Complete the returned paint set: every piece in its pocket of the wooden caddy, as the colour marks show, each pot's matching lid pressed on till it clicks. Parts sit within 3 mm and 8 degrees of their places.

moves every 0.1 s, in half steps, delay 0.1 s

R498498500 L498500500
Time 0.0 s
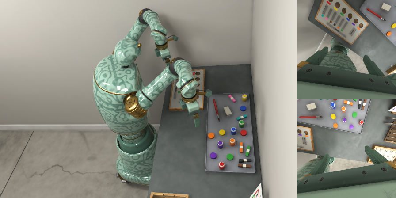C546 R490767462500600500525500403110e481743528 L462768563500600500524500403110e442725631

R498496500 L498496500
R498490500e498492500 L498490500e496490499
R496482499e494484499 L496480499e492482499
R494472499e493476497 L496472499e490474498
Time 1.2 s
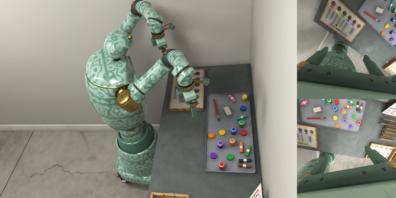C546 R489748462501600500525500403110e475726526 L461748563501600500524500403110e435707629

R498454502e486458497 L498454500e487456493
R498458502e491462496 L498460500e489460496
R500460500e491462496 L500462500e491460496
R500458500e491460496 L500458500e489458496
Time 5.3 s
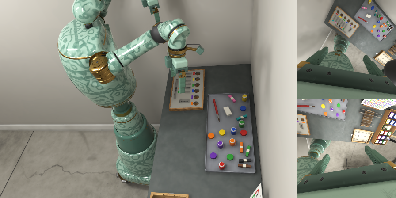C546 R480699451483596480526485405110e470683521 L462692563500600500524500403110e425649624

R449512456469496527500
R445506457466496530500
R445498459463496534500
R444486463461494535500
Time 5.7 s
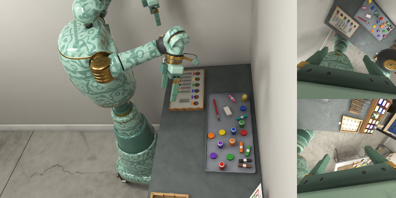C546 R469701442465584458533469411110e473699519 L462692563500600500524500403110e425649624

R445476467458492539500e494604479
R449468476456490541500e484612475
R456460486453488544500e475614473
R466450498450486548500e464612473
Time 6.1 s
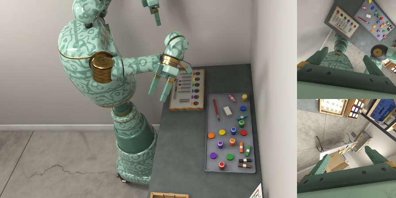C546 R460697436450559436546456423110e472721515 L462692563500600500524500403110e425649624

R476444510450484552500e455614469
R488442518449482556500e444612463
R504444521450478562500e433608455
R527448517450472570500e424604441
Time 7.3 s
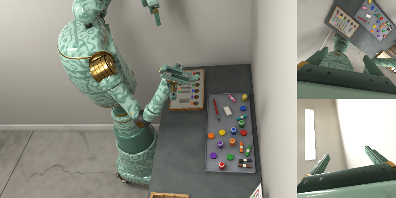C546 R491675444533427440584552484110e428770472 L462692563500600500524500403110e425649624

R583566568425476573500e403480409
R562594560423480565500e400478424
R539616544424484557500e401478443
R519634520430490550500e403482464
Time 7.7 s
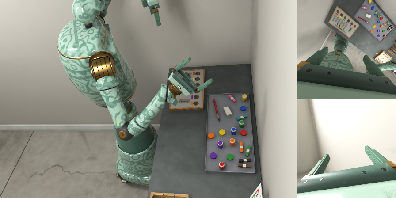C546 R507691457575435487556573460110e408767455 L462692563500600500524500403110e425649624

R503652496434494549500e404484480
R488672475441496552500e405486495
R469690460447496557500e406486503
R449704444454498563500e409484509
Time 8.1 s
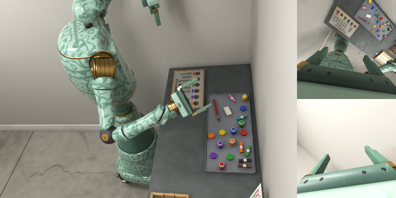C546 R507725456594468514532563429110e388764451 L462692563500600500524500403110e425649624

R429708434461500566500e412480512
R406708425468502571500e418478515
R381704419476504575500e423476518
R355692416482508576500e427474523
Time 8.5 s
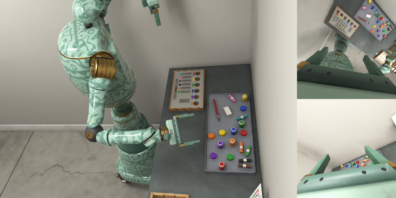C546 R491769441597520516504550414110e370761454 L462692563500600500524500403110e425649624

R336672418484512574500e432474524
R321652422488514575500e439474523
R316626429491516572500e447474523
R312604436493518568500e453472522
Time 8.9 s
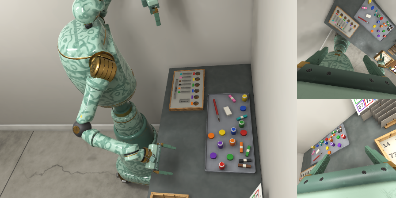C546 R461801426578562506477537410110e355756460 L462692563500600500524500403110e425649624

R319580446495518560500e459474521
R331558456496518554500e464476520
R346542465497516548500e470480517
R366528475499514540500e477484514
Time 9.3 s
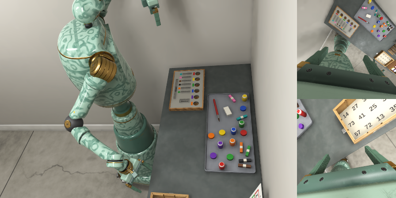C546 R418820413539592494451515414110e346751465 L462692563500600500524500403110e425649624

R390516481498512534500e479486512
R415510486497510526500e486488510
R441504491499508518500e491492504
R468502496500504510500
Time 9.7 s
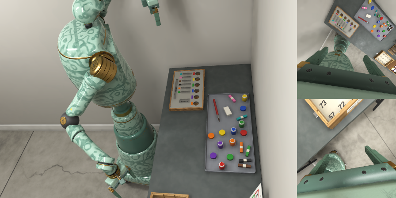C546 R396824409517598490442502419110e341747467 L462691563500600500524500403110e425649624

hold
R500500500
hold
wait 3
B501498506
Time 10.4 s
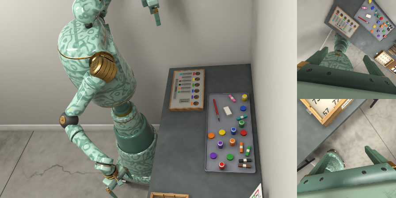C546 R393824409514598490441500419110e341747467 L462691563500600500524500403110e425649624

B502494517
B503490529
B505486540
B506483550
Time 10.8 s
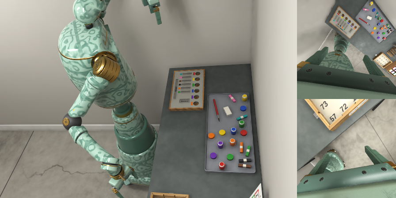C546 R401824408515598490445500417110e346747464 L463691565500600500528500404110e423649624

B508480560
B509477568
B510475574
B510474578
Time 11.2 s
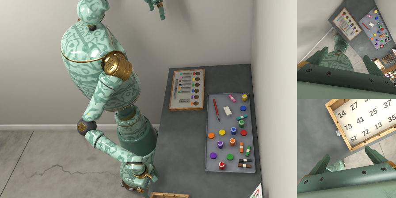C546 R435824408516598494462500408110e366747453 L465691573500600500547500411110e415649624

B510473580
B511473580
B511474578
B510475575
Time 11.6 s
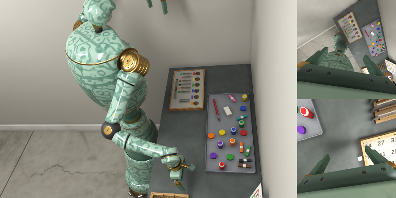C546 R475824416517598498484500401110e397747444 L466691584500600500566500425110e406649621

B509477569
B508479562
B506482552
B505485543
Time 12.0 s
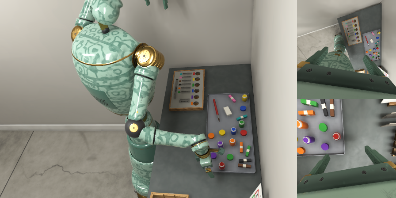C546 R506824430517599501504500400110e426747443 L464692593500600500579500439110e398649618

R498498500 B504489531
B502494519
B501498508
hold
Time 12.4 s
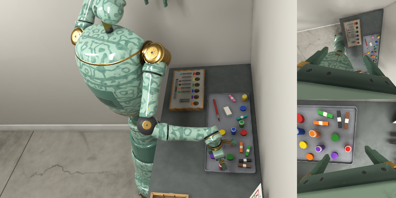C546 R518824437517599502512500401110e439747444 L464692596500600500584500446110e394649615

hold
hold
hold
hold
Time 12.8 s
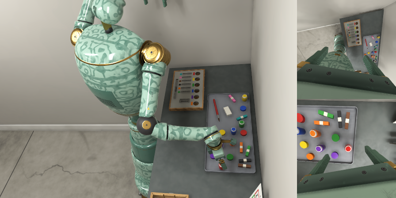C546 R518824437517598502512500401110e439747444 L463691596500600500584500446110e394649615

hold
R498498500500498500460
R498494500500490500460e497506506
R498490498500482500460e495514513
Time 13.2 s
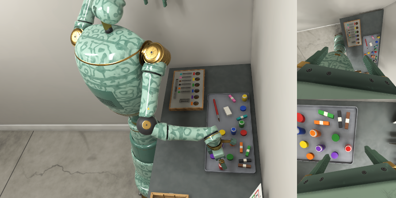C546 R518824437517598502512500401108e439747444 L463691596500600500584500446110e394649615

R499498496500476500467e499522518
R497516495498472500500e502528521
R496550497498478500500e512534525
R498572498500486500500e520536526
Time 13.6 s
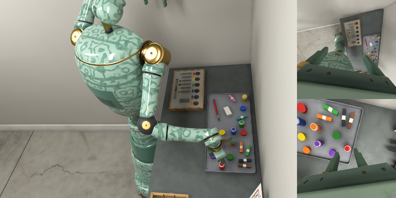C546 R517825436517598505531500405044e439751447 L463692596500600500584500446110e394649615

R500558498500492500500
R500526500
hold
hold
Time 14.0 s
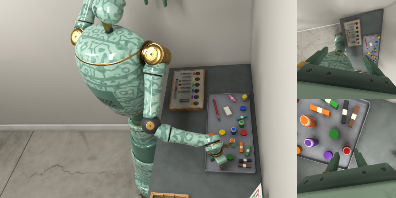C546 R517835436516599506535500407044e442756451 L463692596500600500584500446110e394649615

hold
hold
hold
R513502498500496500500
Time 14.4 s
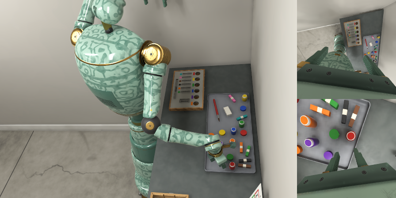C546 R517835436516599506535500406044e442756451 L463692596500600500584500446110e394649615

R525504497500490500500
R535504496500486500500
R537506497500484500500
R529512497500488500500
